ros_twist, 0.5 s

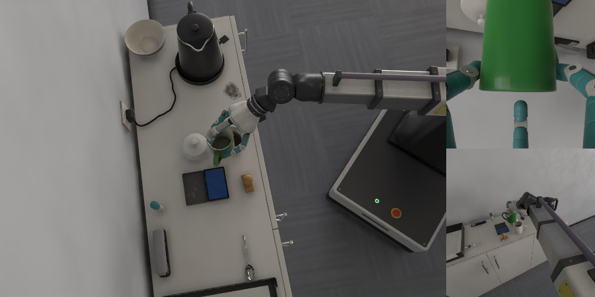R 572 -645 218, 71 -36 -61, 66 63 40, 68, tips 0 -53 147, 40 24 147, -23 13 144. Camera 832 -380 1279, -22 -21 -95, -58 81 -4

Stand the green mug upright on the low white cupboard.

twist: {linear: {x: -0.175, y: -0.143, z: 0.001}, angular: {x: -0.01, y: 0.00, z: -0.35}}
gripper: {position: 0.053}
thumb: {thumb_x: 0.000, thumb_y: 0.000, thumb_z: 0.000}
index: {index_x: 0.000, index_y: 0.000, index_z: 0.000}
middle: {middle_x: 0.000, middle_y: 0.000, middle_z: 0.000}
